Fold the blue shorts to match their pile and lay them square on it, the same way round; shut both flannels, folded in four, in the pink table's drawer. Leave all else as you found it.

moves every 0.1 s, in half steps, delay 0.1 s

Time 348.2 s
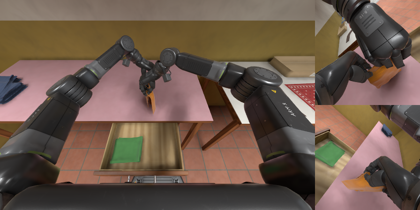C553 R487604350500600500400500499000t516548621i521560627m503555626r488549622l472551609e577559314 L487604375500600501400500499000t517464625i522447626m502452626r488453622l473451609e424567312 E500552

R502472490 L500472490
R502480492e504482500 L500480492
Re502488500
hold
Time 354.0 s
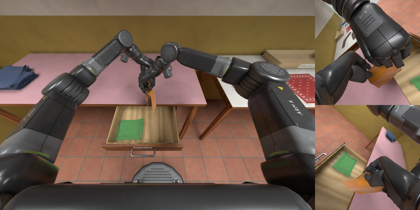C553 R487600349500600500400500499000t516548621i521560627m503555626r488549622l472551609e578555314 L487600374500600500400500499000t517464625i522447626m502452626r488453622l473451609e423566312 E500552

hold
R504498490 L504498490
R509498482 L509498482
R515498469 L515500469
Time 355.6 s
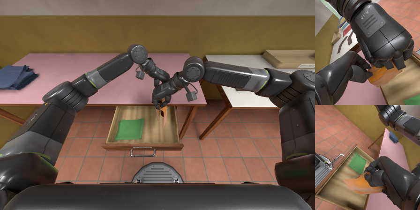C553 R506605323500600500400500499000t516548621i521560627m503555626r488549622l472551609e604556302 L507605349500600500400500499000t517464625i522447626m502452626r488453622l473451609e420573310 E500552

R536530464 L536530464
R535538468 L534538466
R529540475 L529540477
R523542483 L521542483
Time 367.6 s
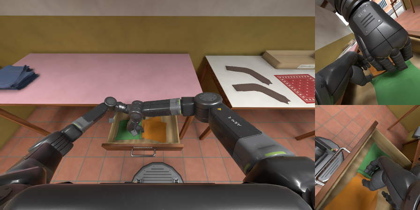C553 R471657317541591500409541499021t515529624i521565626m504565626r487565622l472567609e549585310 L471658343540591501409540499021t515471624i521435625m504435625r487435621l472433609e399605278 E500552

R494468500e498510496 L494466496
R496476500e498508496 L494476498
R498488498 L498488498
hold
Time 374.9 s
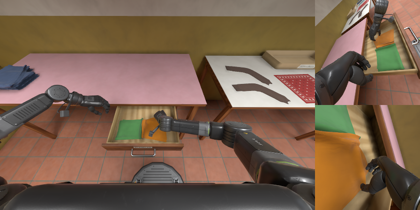C553 R507673344527594521442499582048t514515624i521578625m504577626r487572621l472575609e581606293 L419632335503600502409504459021t515471624i521435625m504435625r487435621l472433609e368573256 E500552

Rm500499500r500499500l500499500
Rl500499500
R504506498
Rl500499500
Ri500498500
Rt501502500
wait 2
R504506498498498498500t501511498i500494499m500497499
R506504500498496498500t502524495i500487498m500493498
R508504504498492500500t504535489i500480496m500489497r500499500l500499500
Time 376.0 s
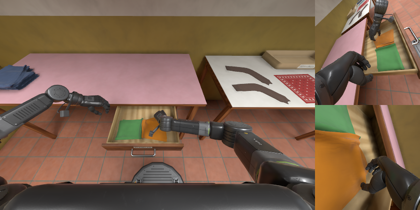C553 R507673344528594521441499581033t515526623i520573624m504573625r487571621l472573609e582606293 L419632335503600502409504459021t515471624i521435625m504435625r487435621l472433609e369573256 E500552

R508504504500492500500t503531489i500480496m500489498r500496500l500497500
R506502504500492500500t502520492i500485496m500490498r500494500l500494500
R506502504500492500500t501511496i500488497m500492499r500493500l500492500
R508502506500492500500t501508498i500489498r500493500l500493500
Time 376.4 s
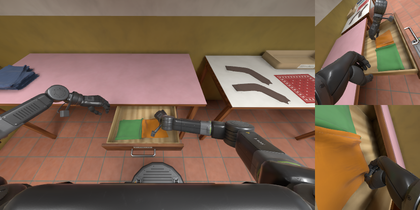C553 R508673345526594523436499577000t518548617i521561623m504560622r487566621l472567609e583605293 L419632335503600502409504459021t515471624i521435625m504435625r487435621l472433609e368573256 E500552

R508502506500492500500t500503500i500491498m500498501r500494500l500494500
R508504506500492500500t499499502i500493499m500500502r500495500l500495500
R508504506500492500500t498495503i499495500r500496500l500496500
R508504506500492500500t498494503i499497500r500497500l500497500
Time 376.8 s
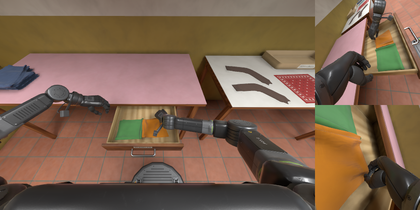C553 R508673347524594525432498573000t517544620i521559624m504558624r487559621l472560609e585604293 L419632335503600502409504459021t515471624i521435625m504435625r487435621l472433609e368573256 E500552

R508504506500492500500t499494503m500500501r500497500l500497500
R508504504500494498500t500495502r500497500
Rt500496502i500501501l500498500
Rt500497501
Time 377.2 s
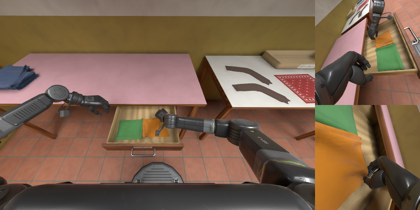C553 R509673348523594526429498570007t515536624i520557625m504558625r487554621l472557609e586603294 L419632335503600502409504459021t515471624i521435625m504435625r487435621l472433609e368573256 E500552

Rt500497501r500499500
Ri501501501l500499500
hold
Rr500499500
Rl500499500
hold
R502498500500500500500
R502494500
R504490500
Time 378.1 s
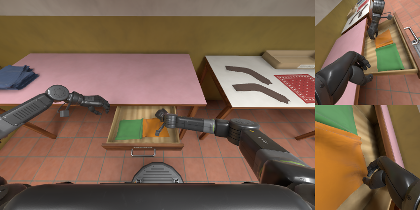C553 R509673348523594526429498570008t515535624i521557625m504558625r487553621l472555609e586603294 L419632335503600502409504459021t515471624i521435625m504435625r487435621l472433609e368573256 E500552

R504480500500500502500
R502468500
R504456498500500504500
R506452494498500504500t500496501i500504500m500504501r500509500l500509500
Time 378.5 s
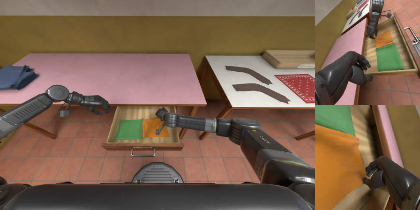C553 R509668348522594526429497570008t515535624i521558625m504558625r487553621l472555609e588601294 L419632335503600502409504459021t515471624i521435625m504435625r487435621l472433609e368573255 E500552

R510452492498500506500t500493501i500508500m500508501r501508500l500510500
R510462492r500509500
R508480494t500496500r500507500l500506500
Rm500501500
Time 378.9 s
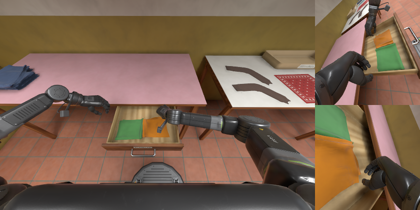C553 R510660346519595525429496570022t515529625i521565625m504566626r488563621l472565609e592598294 L419632335503600502409504459021t515471624i521435625m504435625r487435621l472433609e368573256 E500552

hold
Rt499496500i500505500m500505500r500505500l500505500
Rt497480500i499512501m500510500r501512501l503509500
Rt496475499i499515501m500511500r501515502l503508500
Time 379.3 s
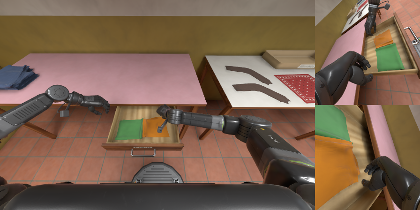C553 R510660346519595525429496570035t514522625i521571626m504571626r488572622l473572609e592598294 L419632335503600502409504459021t515471624i521435625m504435625r487435621l472433609e368573255 E500552

Rt497480499i500515500m500512500r500515501l503506500
Ri500513499m500512500r499513499l501504500
Ri500510499m500512500r499510499l500504500
Rm500509499r500506499l499504500
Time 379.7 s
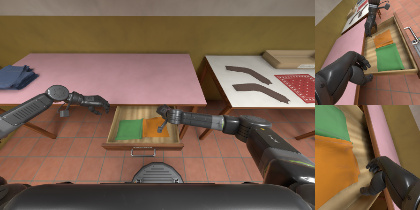C553 R510660346519595525429496570069t511503624i521588626m504585626r488588622l476579609e592598294 L419632335503600502409504459021t515471624i521435625m504435625r487435621l472433609e368573255 E500552

hold
Rl499503500
Rm500501500
Rl500502500
Rl500502500
Rl500502500
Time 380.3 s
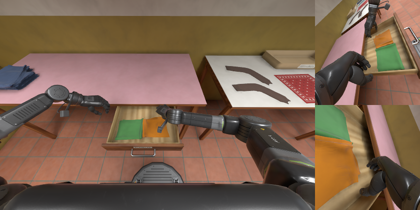C553 R510660346519595525429496570075t511502624i521592625m504592625r488592622l474587609e592598294 L419632335503600502409504459021t515471624i521435625m504435625r487435621l472433609e368573255 E500552

Rl499503500
R502498496500502500500l499503500
R504498492500506500500l499504499
R503498486500512500500l499506498
R505498480502518500500
R507500476502524500500
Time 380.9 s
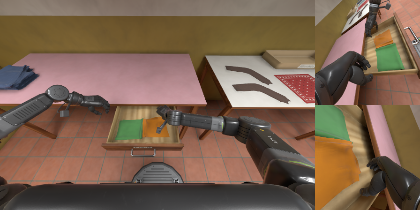C553 R511660343522595523436496577075t511502624i521592625m504592625r488592622l472594608e592600293 L419632335503600502409504459021t515471624i521435625m504435625r487435621l472433609e368573255 E500552

R507502472502528498500
R507504470500532498500
R507506472500534498500
R507506476500534498500
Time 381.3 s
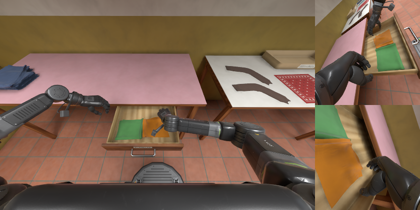C553 R513661338527594518455496589075t511502624i521592625m504592625r488592622l472594607e588605290 L419632335503600502409504459021t515471624i521435625m504435625r487435621l472433609e368573256 E500552

R505508480502532498500
R507510482502532498500e472520495
R505512486502532498500
R505514488500530498500
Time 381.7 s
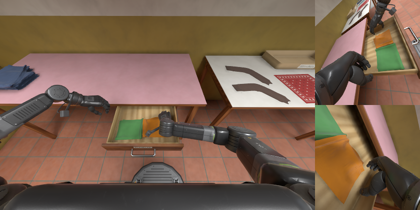C553 R514663335532594513473496596075t511502624i521592625m504592625r488592622l472594607e583610288 L419632335503600502409504459021t515471624i521435625m504435625r487435621l472433609e368573256 E500552

R506520490500524500500
R506526492500518500500
R506530494500514500500
R504526496500512500500
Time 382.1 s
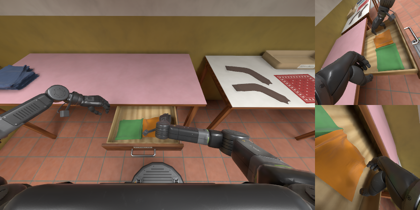C553 R515669333533594508487496599075t511502624i521592625m504592625r488592622l472594607e579614286 L419632335503600502409504459021t515471624i521435625m504435625r487435621l472433609e368573256 E500552

R504520496500510500500
R502514498500506500500
hold
hold
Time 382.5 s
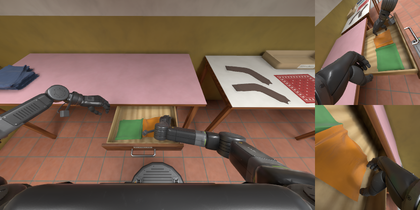C553 R515672333534594506492496600075t511502624i521592625m504592625r488592622l472594607e577615285 L419632335503600502409504459021t515471624i521435625m504435625r487435621l472433609e369573256 E500552

hold
R502500500
R502504500
R504508500
R504510498
